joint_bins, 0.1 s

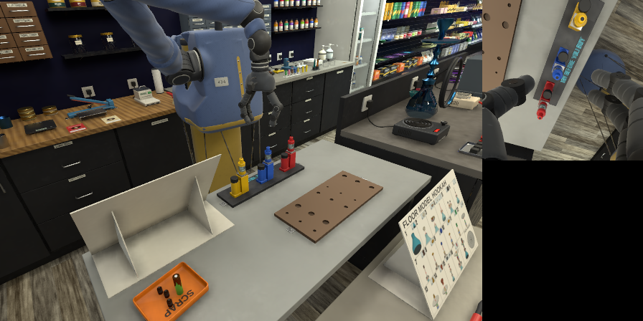R joints 130 29 -108 129 -70 28 -23, 553 -66 295, -1 0 -100, -85 -52 1, 75, tips 0 -49 177, 15 48 178, -15 48 178. Torso joints 688. Base. Camera 1379 -538 640, -80 37 -48, 44 89 -5

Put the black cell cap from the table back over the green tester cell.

done
